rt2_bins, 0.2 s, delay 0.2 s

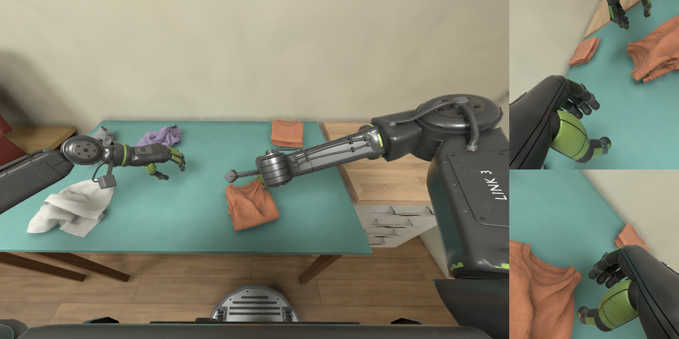R 469 -29 905, 10 -7 -99, 99 13 8, 43, tips 15 18 125, 21 76 125, 4 76 125, -12 76 121, -28 79 110. L 474 274 939, 19 -15 -97, -53 82 -23, 43, tips 15 -18 124, 21 -76 126, 4 -76 126, -13 -76 122, -28 -78 109. Base. Head 0 48. Camera 101 2 1366, 67 0 -74, 0 -100 0

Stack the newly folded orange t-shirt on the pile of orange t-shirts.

0 134 125 127 125 120 157 142 128 128 128 128 128 128 128 128 128 128 128 128 128 128 128 126 117 125 130 122 133 140 128 128 128 128 128 128 128 128 128 128 128 128 128 128 128 128 128 128 128 128
